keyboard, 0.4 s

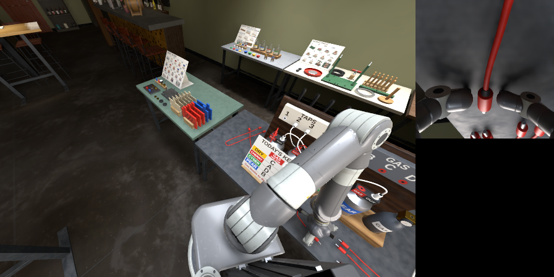R 567 903 63, 23 92 -32, 86 -4 50, 27, tips 0 -26 157, 30 126 156, 0 24 160, -30 125 157. Base. Camera 1669, 0 77 64, 100 0 0

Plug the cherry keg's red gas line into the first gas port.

> f1 x13 thumb 0 1 0 middle 0 -4 0
